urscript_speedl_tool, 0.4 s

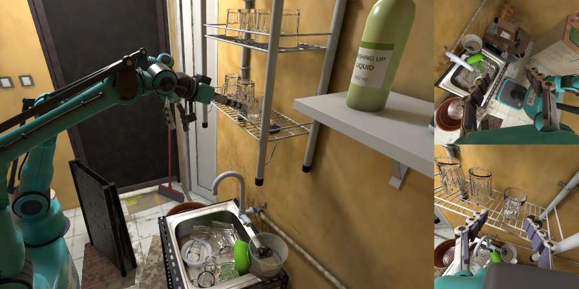R 50 267 782, 74 42 52, 58 -1 -81, 83. L -138 389 859, 26 77 -59, -45 -44 -77, 78. Camera 1792, 0 48 88, 100 -1 0

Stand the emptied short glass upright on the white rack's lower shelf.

speedl(in_tool([-0.031, -0.031, -0.099, 0.00, 0.00, 0.00]), a=5) # right
rq_move(73) # right
speedl(in_tool([0.000, 0.001, 0.000, 0.00, 0.00, 0.00]), a=5) # left
rq_move(84) # left
